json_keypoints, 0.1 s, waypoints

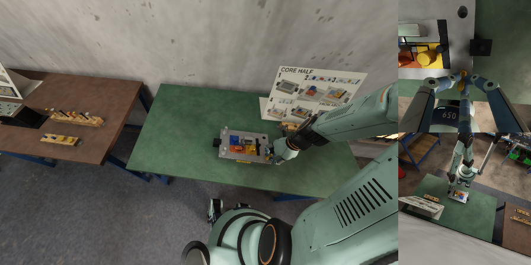R 302 -89 899, 1 8 -100, -50 -87 -7, 6, tips 0 -17 147, 6 3 146, -8 5 146. Base. Camera 38 220 1506, 49 7 -87, 15 -99 0
{"arm": {"points": [300.3, -98.4, 1018.6, 308.4, -78.2, 899.9, 295.7, -100.4, 898.0], "thumb": [0.0, -16.5, 147.1], "index": [5.6, 3.3, 145.6], "middle": [-8.0, 4.9, 145.8]}, "base": [0.0, 0.0, 0.000]}

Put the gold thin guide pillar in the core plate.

{"arm": {"points": [301.0, -97.1, 1027.8, 313.4, -70.4, 909.5, 291.7, -108.2, 906.7], "thumb": [0.0, -28.2, 146.7], "index": [18.7, 10.7, 145.7], "middle": [-19.1, 11.3, 145.8]}, "base": [-0.1, -0.5, 0.000]}
